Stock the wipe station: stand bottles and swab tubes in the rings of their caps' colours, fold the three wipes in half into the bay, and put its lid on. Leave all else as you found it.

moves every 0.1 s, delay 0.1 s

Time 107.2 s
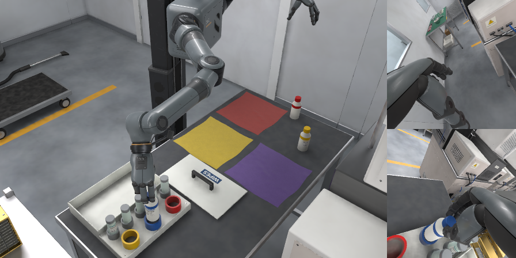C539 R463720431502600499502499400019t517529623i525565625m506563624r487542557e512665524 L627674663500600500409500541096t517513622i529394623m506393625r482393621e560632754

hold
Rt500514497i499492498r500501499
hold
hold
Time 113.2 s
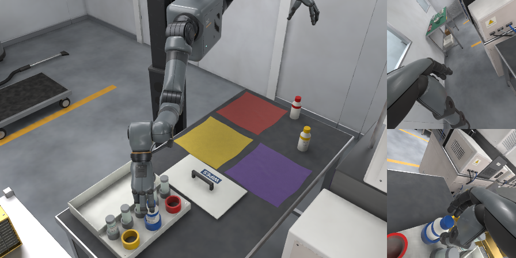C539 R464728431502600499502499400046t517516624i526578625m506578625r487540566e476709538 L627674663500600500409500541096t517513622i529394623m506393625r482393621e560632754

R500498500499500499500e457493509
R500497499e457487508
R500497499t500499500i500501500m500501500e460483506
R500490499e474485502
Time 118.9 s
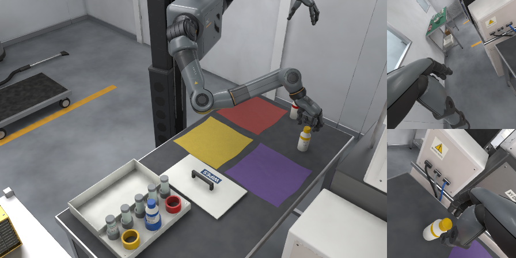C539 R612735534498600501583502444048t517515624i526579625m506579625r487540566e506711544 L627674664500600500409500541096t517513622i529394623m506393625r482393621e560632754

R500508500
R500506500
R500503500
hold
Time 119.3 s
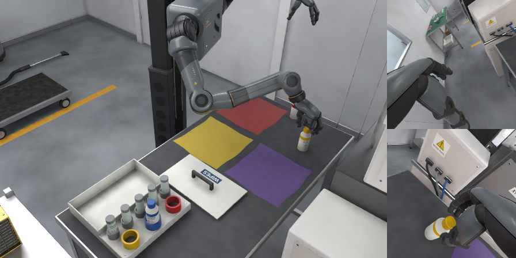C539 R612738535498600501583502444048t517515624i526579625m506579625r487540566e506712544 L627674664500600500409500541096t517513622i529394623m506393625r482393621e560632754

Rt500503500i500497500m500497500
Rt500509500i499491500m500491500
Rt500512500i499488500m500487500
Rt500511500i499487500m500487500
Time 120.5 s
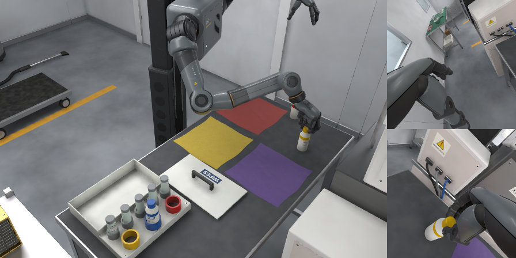C539 R612738534498600501583502444019t517528623i525563624m506563624r487540563e506712544 L627674663500600500409500541096t517513622i529394623m506393625r482393621e560632754

Rr500500497
Rm500493497r500500497
hold
Rr500501498
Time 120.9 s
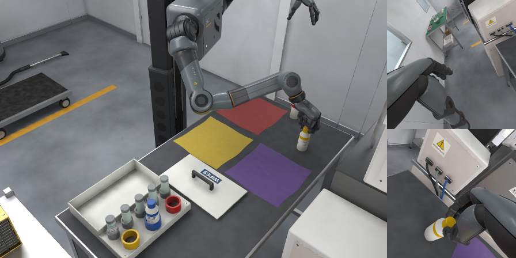C539 R612738534498600501583502444018t517528623i525563625m506563625r487541558e506712544 L627674664500600500409500541096t517513622i529394623m506393625r482393621e560632754

hold
R500498500
R500490500r500501499
R500480500
R499468500
R499459500
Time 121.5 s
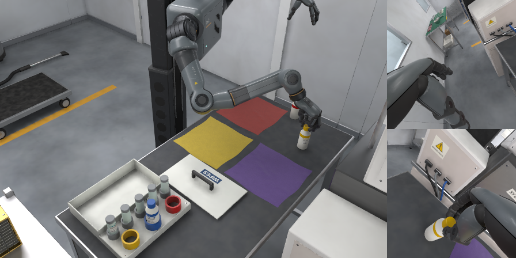C539 R612733534498600501583502444019t517528623i525563625m506563625r487542557e507710543 L627674663500600500409500541096t517513622i529394623m506393625r482393621e560632754

R497453499
R494451496
R487456489500501500500e502485488
R478463482500504500500
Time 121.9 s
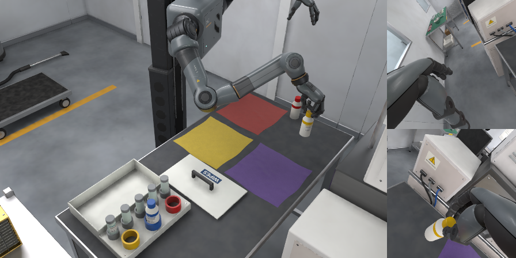C539 R611715534498600500583502444019t517528623i525563625m506563625r487542557e511706541 L627674664500600500409500541096t517513622i529394623m506393625r482393621e560632754

R469475475500507500500
R464485470500510500500
R462491468500511500500
R461493468500510500500
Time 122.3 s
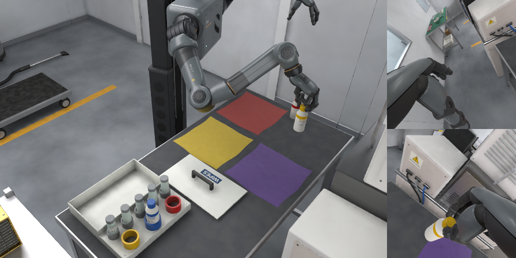C539 R599703523499600500577501436019t517528623i525563625m506563625r487542557e505703536 L627674664500600500409500541096t517513622i529394623m506393625r482393621e560632754

R461493468500509500500
R462493467499509500500
R462493467499509500500
R461494468500509501500
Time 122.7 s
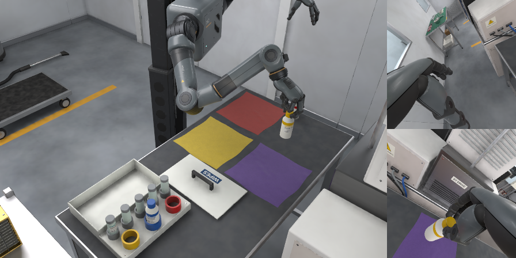C539 R583700509500600500567501426019t517528623i525563625m506563625r487542557e493704534 L627674663500600500409500541096t517513622i529394623m506393625r482393621e560632754

R461494469500509501500
R461493468500509500500e476497498
R461493468500509500500
R461494468499509500500
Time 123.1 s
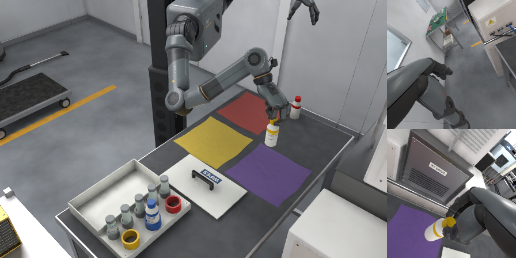C539 R564697494500600501555501417019t517528623i525563625m506563625r487542557e481704533 L627674663500600500409500541096t517513622i529394623m506393625r482393621e560632754

R461495468499509500500
R461495469500510500500
R460495470500510501500
R460495470499509501500
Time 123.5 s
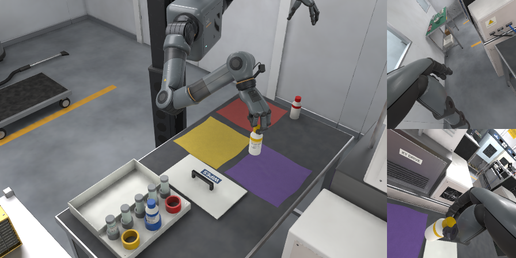C539 R549695481500600500545500411019t517528623i525563625m506563625r487542557e475703534 L627674663500600500409500541096t517513622i529394623m506393625r482393621e560632754

R460495470499509500500
R459496470500510500500
R459496471500509500500
R459496471499507500500
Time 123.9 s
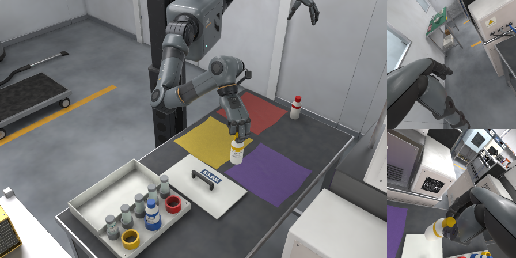C539 R530693467500600500530500405018t517528623i525563625m506563625r487542557e468702534 L627674663500600500409500541096t517513622i529394623m506393625r482393621e560632754

R459496471499506501500
R458497471500506501500e486491499
R458498472500506500500
R458498473499506500500
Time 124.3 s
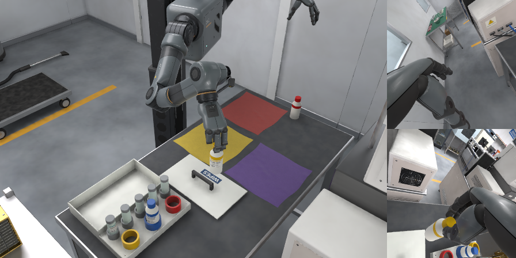C539 R512692454500600500521500402018t517528623i525563625m506563625r487542557e463699534 L627674663500600500409500541096t517513622i529394623m506393625r482393621e560632754

R457498473499506501500
R457498473499506501500
R457499474500506501500
R458500474500507500500
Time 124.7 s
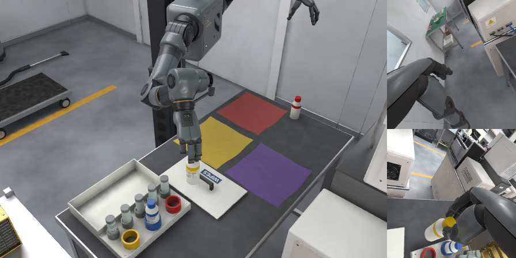C539 R496691443500600500514500401018t517528623i525563625m506563625r487542557e460696533 L627674663500600500409500541096t517513622i529394623m506393625r482393621e560632754

R457499474499507500500
R457499474499506501500
R457499474499506501500
R457499474499506501500
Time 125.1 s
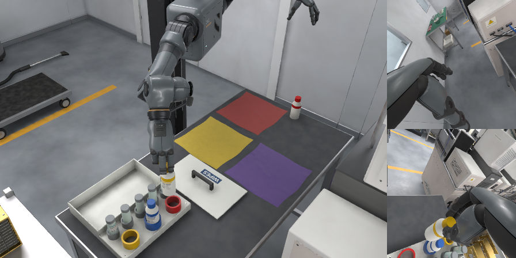C539 R477691432500600500504500400018t517528623i525563625m506563625r487542557e458690530 L627674663500600500409500541096t517513622i529394623m506393625r482393621e560632754

R457499474499506501500
R458501474499506501500
R461507475500507500500
R465515477500506500500
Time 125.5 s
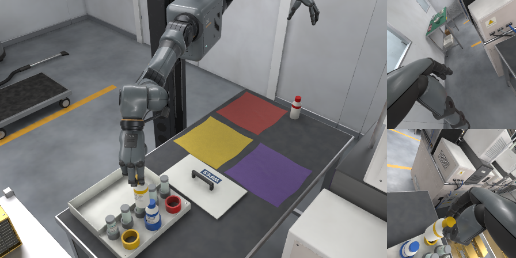C539 R456692419499600500494500400018t517528623i525563625m506563625r487542557e460675525 L627674663500600500409500541096t517513622i529394623m506393625r482393621e560632754

R475528484499504501500
R487541492
R496545497
R500539499
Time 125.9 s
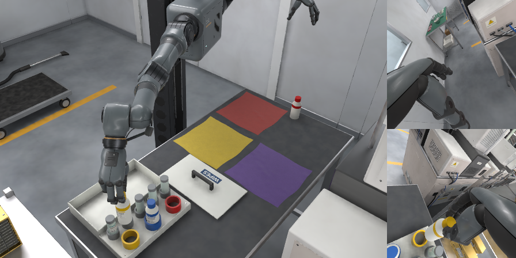C539 R447703413499600500489500401018t517528623i525563625m506563625r487542557e462673524 L627674664500600500409500541096t517513622i529394623m506393625r482393621e560632754

R501529500
R501520500
R501509500
R501502500
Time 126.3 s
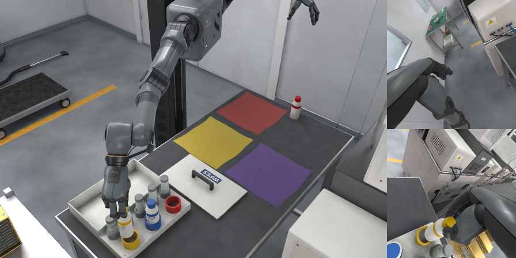C539 R446717413499600499489499401018t517528623i525563625m506563625r487542557e462679525 L627674663500600500409500541096t517513622i529394623m506393625r482393621e560632754

hold
hold
R501501501
R501503501501500499500
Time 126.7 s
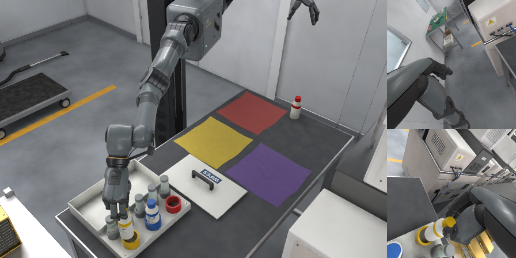C539 R447717413499600499489499401018t517528623i525563625m506563625r487542557e463679525 L627674663500600500409500541096t517513622i529394623m506393625r482393621e560632754

R502505501
R503505500501500499500
R502506501501500499500
R501503501501500499500
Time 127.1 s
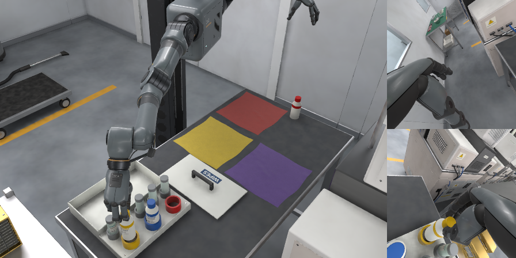C539 R448720413500600501489501401018t517528623i525563625m506563625r487542557e463679525 L627674663500600500409500541096t517513622i529394623m506393625r482393621e560632754

R501502501
hold
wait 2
R499500500
R499503500
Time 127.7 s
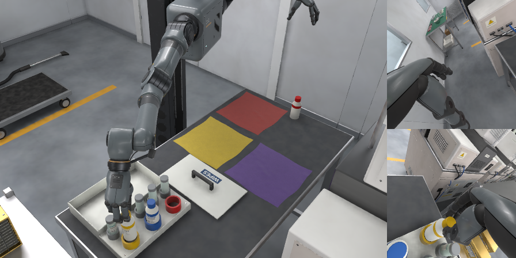C539 R448721414501600502489502401018t517528623i525563625m506563625r487542557e464679525 L627674663500600500409500541096t517513622i529394623m506393625r482393621e560632754

R500504500
R500505500
R500505500
R500505500
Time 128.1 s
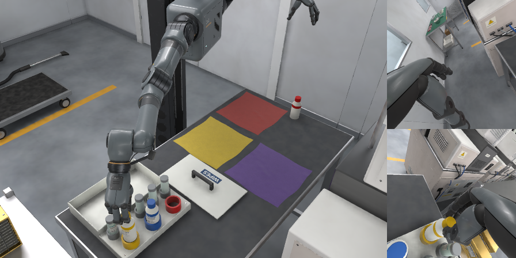C539 R448722413501600502489502401018t517528623i525563625m506563625r487542557e465679525 L627674663500600500409500541096t517513622i529394623m506393625r482393621e560632754

R500505500
R500505500
R500505501
R500505501
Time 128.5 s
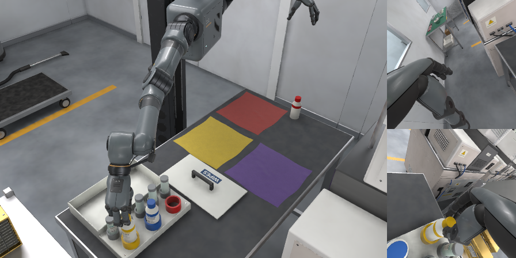C539 R448725413501600502489502401018t517528623i525563625m506563625r487542557e465679524 L627674663500600500409500541096t517513622i529394623m506393625r482393621e560632754

R500505500t502515496r500501499
R500504500
R500504500
R500505500
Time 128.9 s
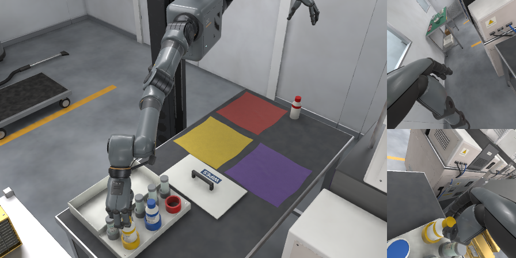C539 R448727413501600502489502401018t517528623i525563625m506563625r486543556e466679524 L627674663500600500409500541096t517513622i529394623m506393625r482393621e560632754

R500505500
R500505501
R500499500
R500499500
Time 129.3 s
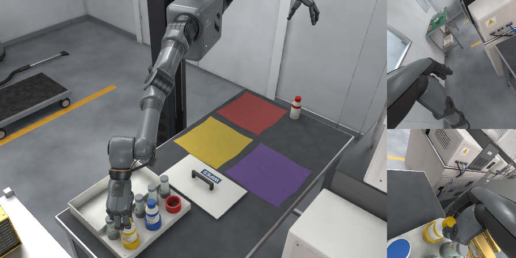C539 R448729414501600501489501401018t517528623i525563625m506562624r486543556e467679524 L627674664500600500409500541096t517513622i529394623m506393625r482393621e560632754

hold
hold
hold
hold
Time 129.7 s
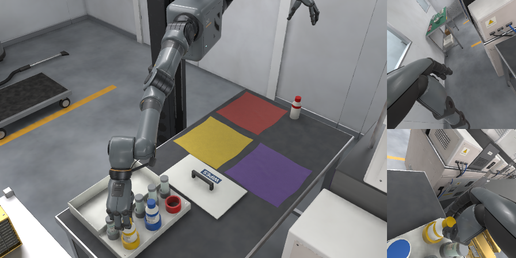C539 R448729413501600502489502401018t517528623i525563625m506563624r486543556e466680524 L627674663500600500409500541096t517513622i529394623m506393625r482393621e560632754

Rt501511498i500493498m500496499
Rt500504499i500498499m500498499
Rt500499500i500501500m500501500
Rt500499500i500501500m500501500
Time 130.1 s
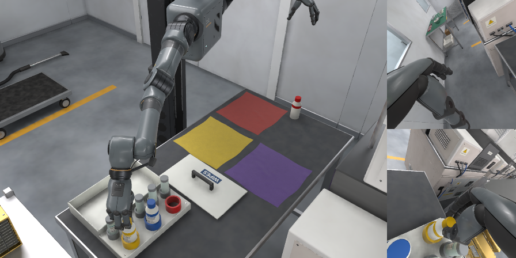C539 R448729413501600502489502401019t517527623i525563625m506563625r486543556e466680524 L627674663500600500409500541096t517513622i529394623m506393625r482393621e560632754

Rt500499500i500502500m500502500
Rt500498500i500502500m500502500
Rt500494500i501507500m500507500r500499502
Rt500489500i501512500m500512500r500499505
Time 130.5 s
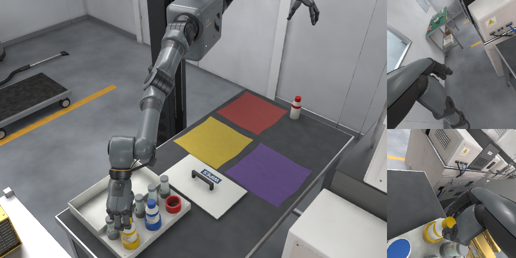C539 R448729413501600502489502401025t517525623i525566625m506566625r486543556e466679524 L627674663500600500409500541096t517513622i529394623m506393625r482393621e560632754

Rt500491500i501511500m500511500r500499505
Rt500496500r500499505
Rt500499500i500502500r500499505
Rr500499504
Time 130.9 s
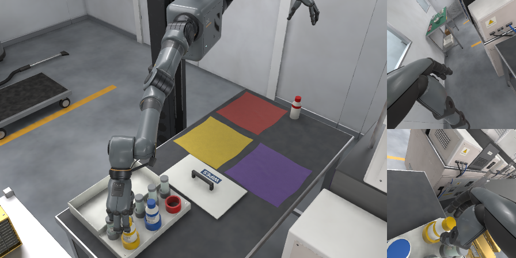C539 R448729413501600502489502401046t517516623i526578625m506578625r487541563e466679524 L627674663500600500409500541096t517513622i529394623m506393625r482393621e560632754

Rr500499503
hold
hold
R500491500t500499500i500501500m500501500
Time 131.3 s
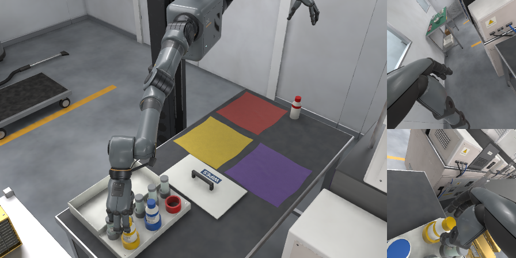C539 R448729413501600502489502401046t517515623i526578625m506578625r487540566e466679524 L627674663500600500409500541096t517513622i529394623m506393625r482393621e560632754

R500480501
R501468501
R504463503
R514465509500497500500
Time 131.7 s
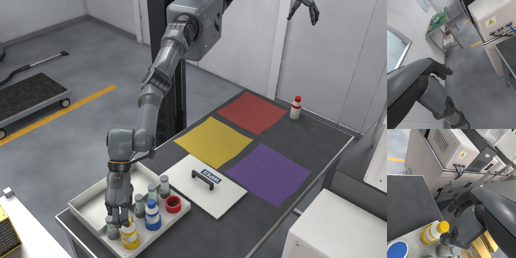C539 R449717414501600501489502401048t517515623i526579625m506579625r487540566e463678525 L627674663500600500409500541096t517513622i529394623m506393625r482393621e560632754

R524475515500494500500
R533487521500491500500
R539495524500490500500
R542499526500489500500
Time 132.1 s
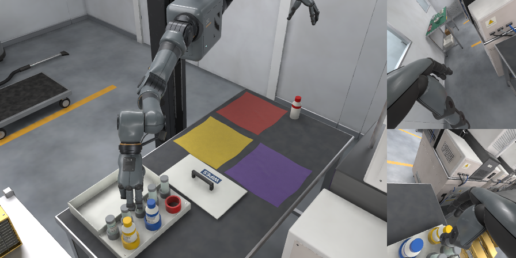C539 R462710422500600501501501400048t517515623i526579625m506579625r487540566e458690530 L627674663500600500409500541096t517513622i529394623m506393625r482393621e560632754

R543499526500489499500
R543500526500490499500
R543500525501490500500
R544500525501489500500
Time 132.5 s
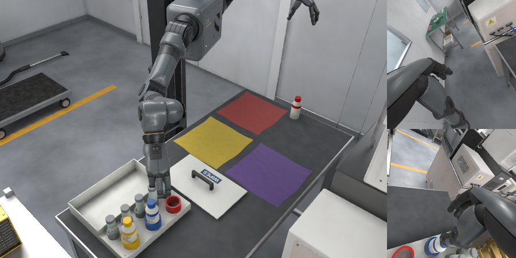C539 R480709433500600500516500401048t517515623i526579625m506579625r487540566e459699535 L627674664500600500409500541096t517513622i529394623m506393625r482393621e560632754

R545500526500489499500e502513508
R544501526500489499500
R543501526501489500500
R543500527501490500500
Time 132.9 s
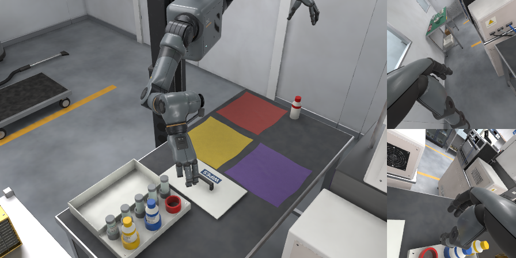C539 R496709443500600500530500404048t517515623i526579625m506579625r487540566e459703538 L627674663500600500409500541096t517513622i529394623m506393625r482393621e560632754

R542500528500490499500
R541500529500490499500
R540500530500490500500
R539500531500490500500
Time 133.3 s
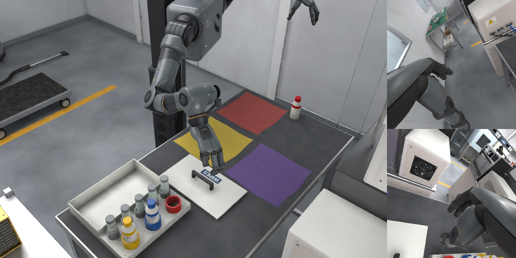C539 R514709455500600500543500410048t517515623i526579625m506579625r487540566e462708541 L627674663500600500409500541096t517513622i529394623m506393625r482393621e560632754

R538500532500490500500
R537500532500491500500
R536501534501491500500
R535501535501491499500
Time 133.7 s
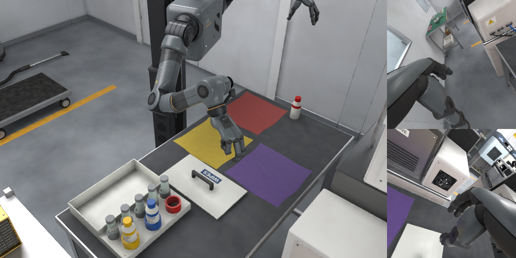C539 R531710470499600499556500417048t517515623i526579625m506579625r487540566e465711543 L627674664500600500409500541096t517513622i529394623m506393625r482393621e560632754

R535501535500492499500
R533501536500492500500
R532501537501492500500
R532501538501492500500e507503501
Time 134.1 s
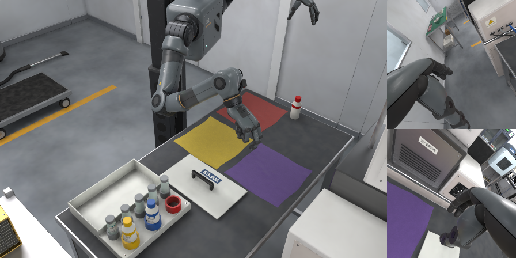C539 R547710487500600500567500426048t517515623i526579625m506579625r487540566e470714544 L627674664500600500409500541096t517513622i529394623m506393625r482393621e560632754

R531501538500492500500
R530502539500493500500
R528502540501493500500
R528502541501493500500
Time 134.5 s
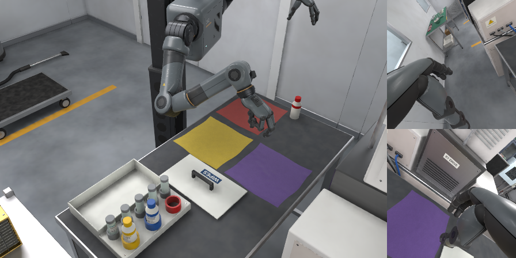C539 R558711502499600500573500432048t517515623i526579625m506579625r487540566e472715545 L627674663500600500409500541096t517513622i529394623m506393625r482393621e560632754

R528502542500493500500
R527502542500493500500
R527502542500493500500
R527502541501493500500
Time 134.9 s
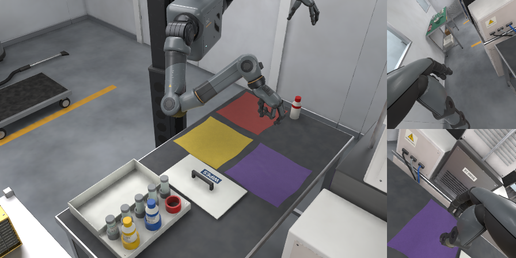C539 R570712520499600499580500440048t517515623i526579625m506579625r487540566e478717545 L627674664500600500409500541096t517513622i529394623m506393625r482393621e560632754

R527502541501493500500
R527502542500493500500
R527502542500493500500
R527502541501493500500
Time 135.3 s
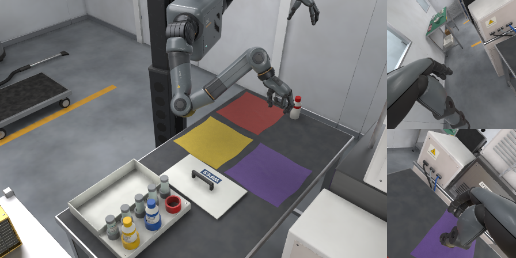C539 R582713539499600499586501449048t517515623i526579625m506579625r487540566e488717546 L627674663500600500409500541096t517513622i529394623m506393625r482393621e560632754

R527502541501493500500
R527502541500493500500
R527502542500493500500
R527502542501493500500
